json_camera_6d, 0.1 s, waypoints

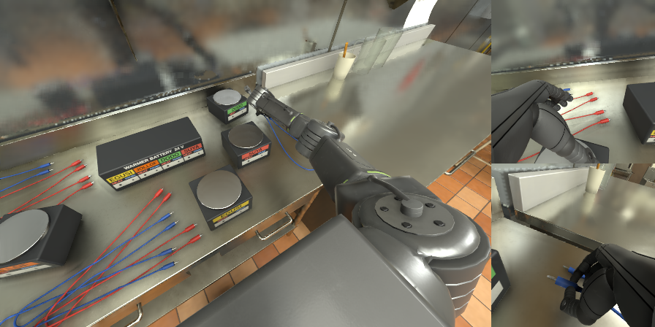R 75 -236 842, -28 27 92, 85 -38 37, 1, tips 15 29 90, 15 47 92, 6 37 54, -8 35 49, -18 35 44. L -568 73 378, 33 19 93, 77 52 -38, 81, tips 13 10 103, 18 -89 104, 3 -90 105, -11 -90 102, -24 -88 86. Base. Head -30 51. Camera 554, 0 -62 -78
{"right": {"position": [0.075, -0.236, 0.842], "rotation": [-0.451, -0.884, 0.125, 0.848, -0.380, 0.370], "gripper": 0.001, "thumb": [0.015, 0.029, 0.090], "index": [0.015, 0.047, 0.092], "middle": [0.006, 0.037, 0.054], "ring": [-0.008, 0.035, 0.049], "little": [-0.018, 0.035, 0.044]}, "left": {"position": [-0.568, 0.073, 0.378], "rotation": [0.552, -0.833, -0.028, 0.766, 0.520, -0.379], "gripper": 0.081, "thumb": [0.013, 0.010, 0.103], "index": [0.018, -0.089, 0.104], "middle": [0.003, -0.090, 0.105], "ring": [-0.011, -0.090, 0.102], "little": [-0.024, -0.088, 0.086]}, "base": [0.000, 0.000, 0.000], "head": [-0.530, 0.894]}

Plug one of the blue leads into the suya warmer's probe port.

{"right": {"position": [0.076, -0.265, 0.793], "rotation": [-0.447, -0.885, 0.127, 0.851, -0.377, 0.365], "gripper": 0.000, "thumb": [0.015, 0.034, 0.088], "index": [0.016, 0.043, 0.090], "middle": [0.006, 0.038, 0.053], "ring": [-0.008, 0.036, 0.048], "little": [-0.018, 0.035, 0.044]}, "left": {"position": [-0.567, 0.073, 0.378], "rotation": [0.557, -0.830, -0.023, 0.763, 0.522, -0.381], "gripper": 0.081, "thumb": [0.013, 0.010, 0.103], "index": [0.018, -0.089, 0.104], "middle": [0.003, -0.090, 0.105], "ring": [-0.011, -0.090, 0.102], "little": [-0.024, -0.088, 0.086]}, "base": [0.000, 0.000, 0.000], "head": [-0.530, 0.894]}
